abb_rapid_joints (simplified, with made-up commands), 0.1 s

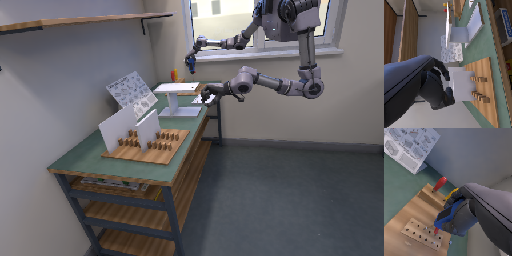R joints 18 50 75 42 -61 5, 529 -654 1035, 1 -4 -100, 96 -28 2, 34, tips 9 20 124, 22 68 125, 5 71 126, -13 72 122, -31 63 109. L joints -15 9 128 34 -45 -81, 479 246 1026, 80 20 -57, -38 90 -21, 6, tips 16 -31 108, 22 -62 110, 5 -43 74, -11 -40 66, -27 -38 59. Torso joints 577. Base. Camera 503 1219 1417, 4 -88 -47, -99 1 -11
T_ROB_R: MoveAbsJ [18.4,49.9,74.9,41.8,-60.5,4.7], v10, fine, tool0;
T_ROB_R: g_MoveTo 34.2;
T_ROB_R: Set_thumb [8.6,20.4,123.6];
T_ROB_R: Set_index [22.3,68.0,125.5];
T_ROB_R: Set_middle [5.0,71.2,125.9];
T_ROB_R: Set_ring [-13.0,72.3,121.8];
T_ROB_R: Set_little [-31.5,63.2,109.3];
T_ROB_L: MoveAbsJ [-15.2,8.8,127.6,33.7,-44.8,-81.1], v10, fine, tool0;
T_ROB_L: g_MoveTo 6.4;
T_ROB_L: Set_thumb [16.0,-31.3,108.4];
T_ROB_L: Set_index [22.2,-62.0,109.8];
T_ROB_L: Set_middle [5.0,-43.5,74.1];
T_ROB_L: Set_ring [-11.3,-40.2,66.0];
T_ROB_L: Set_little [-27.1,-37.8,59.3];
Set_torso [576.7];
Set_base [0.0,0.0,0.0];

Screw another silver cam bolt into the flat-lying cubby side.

T_ROB_R: MoveAbsJ [18.6,49.4,74.0,41.5,-60.0,4.2], v50, fine, tool0;
T_ROB_R: g_MoveTo 19.2;
T_ROB_R: Set_thumb [15.6,59.6,109.4];
T_ROB_R: Set_index [20.4,44.8,117.7];
T_ROB_R: Set_middle [5.0,55.4,120.0];
T_ROB_R: Set_ring [-12.9,66.2,120.4];
T_ROB_R: Set_little [-31.9,63.5,109.3];
T_ROB_L: MoveAbsJ [-15.2,8.7,127.6,33.7,-44.8,-81.2], v10, fine, tool0;
T_ROB_L: g_MoveTo 6.8;
T_ROB_L: Set_thumb [16.1,-30.8,108.4];
T_ROB_L: Set_index [22.3,-62.1,110.2];
T_ROB_L: Set_middle [5.0,-43.5,74.2];
T_ROB_L: Set_ring [-11.4,-40.1,65.7];
T_ROB_L: Set_little [-27.1,-37.7,59.4];
Set_base [0.2,0.1,0.0];
